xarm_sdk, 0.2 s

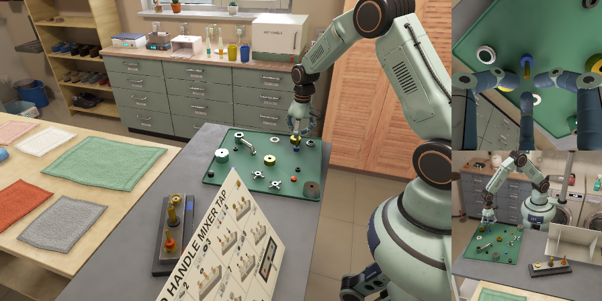R 378 -335 86, 1 0 -100, 89 46 1, 20, tips 0 -18 132, 15 9 133, -16 9 133. Base. Camera 262 685 738, 32 -75 -59, -93 -36 -5
arm.set_servo_cartesian([378.4, -335.5, 86.1, 179.7, 0.1, 117.6])
arm.set_gripper_position(121)
arm.move_thumb(0.0, -18.0, 132.1)
arm.move_index(15.5, 9.2, 132.7)
arm.move_middle(-15.8, 9.2, 132.8)
base.move(0.0, 0.0, 0.0)

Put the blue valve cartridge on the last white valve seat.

arm.set_servo_cartesian([378.4, -334.4, 75.1, 179.7, 0.1, 117.6])
arm.set_gripper_position(122)
arm.move_thumb(0.0, -17.7, 131.6)
arm.move_index(15.4, 9.1, 132.7)
arm.move_middle(-16.0, 9.2, 132.8)
